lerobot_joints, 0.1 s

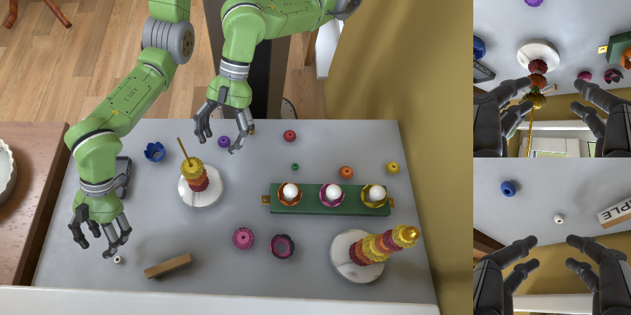R joints 28 -12 35 81 155 80 70, 535 -447 96, 51 -31 -80, 51 86 0, 38, tips 18 -27 147, 18 27 147, -18 27 147, -18 -27 147. L joints -60 -28 49 93 12 -95 -35, 365 -150 158, 51 -33 -79, 53 85 -1, 57, tips 18 36 146, 18 -36 147, -18 -35 147, -18 35 147. Torso joints 737. Base. Camera 697 -135 753, -43 2 -90, 16 99 -5
{"right_j1.pos": 27.8, "right_j2.pos": -12.0, "right_j3.pos": 34.8, "right_j4.pos": 81.5, "right_j5.pos": 155.3, "right_j6.pos": 80.0, "right_j7.pos": 69.9, "right_grip.pos": 30, "right_thumb_x.pos": 18.4, "right_thumb_y.pos": -26.9, "right_thumb_z.pos": 147.1, "right_index_x.pos": 18.4, "right_index_y.pos": 26.9, "right_index_z.pos": 146.6, "right_middle_x.pos": -18.4, "right_middle_y.pos": 26.8, "right_middle_z.pos": 146.8, "right_ring_x.pos": -18.4, "right_ring_y.pos": -26.7, "right_ring_z.pos": 146.8, "left_j1.pos": -59.7, "left_j2.pos": -28.5, "left_j3.pos": 49.1, "left_j4.pos": 92.6, "left_j5.pos": 12.2, "left_j6.pos": -95.0, "left_j7.pos": -35.4, "left_grip.pos": 45, "left_thumb_x.pos": 18.3, "left_thumb_y.pos": 36.5, "left_thumb_z.pos": 146.5, "left_index_x.pos": 18.4, "left_index_y.pos": -36.4, "left_index_z.pos": 146.6, "left_middle_x.pos": -18.4, "left_middle_y.pos": -35.2, "left_middle_z.pos": 146.7, "left_ring_x.pos": -18.4, "left_ring_y.pos": 35.2, "left_ring_z.pos": 146.5, "t1.pos": 736.7, "forward.pos": 0.0, "left.pos": 0.0, "turn_left.pos": 0.0}

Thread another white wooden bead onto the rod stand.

{"right_j1.pos": 24.8, "right_j2.pos": -4.9, "right_j3.pos": 31.3, "right_j4.pos": 74.6, "right_j5.pos": 152.0, "right_j6.pos": 76.5, "right_j7.pos": 78.9, "right_grip.pos": 30, "right_thumb_x.pos": 18.4, "right_thumb_y.pos": -27.1, "right_thumb_z.pos": 147.1, "right_index_x.pos": 18.4, "right_index_y.pos": 27.4, "right_index_z.pos": 146.6, "right_middle_x.pos": -18.4, "right_middle_y.pos": 26.4, "right_middle_z.pos": 146.8, "right_ring_x.pos": -18.4, "right_ring_y.pos": -26.3, "right_ring_z.pos": 146.8, "left_j1.pos": -53.5, "left_j2.pos": -34.6, "left_j3.pos": 47.9, "left_j4.pos": 97.6, "left_j5.pos": 11.7, "left_j6.pos": -91.5, "left_j7.pos": -38.1, "left_grip.pos": 45, "left_thumb_x.pos": 18.3, "left_thumb_y.pos": 36.3, "left_thumb_z.pos": 146.5, "left_index_x.pos": 18.4, "left_index_y.pos": -36.0, "left_index_z.pos": 145.8, "left_middle_x.pos": -18.4, "left_middle_y.pos": -36.0, "left_middle_z.pos": 146.6, "left_ring_x.pos": -18.4, "left_ring_y.pos": 35.4, "left_ring_z.pos": 146.0, "t1.pos": 736.8, "forward.pos": 0.2, "left.pos": 0.0, "turn_left.pos": 0.0}
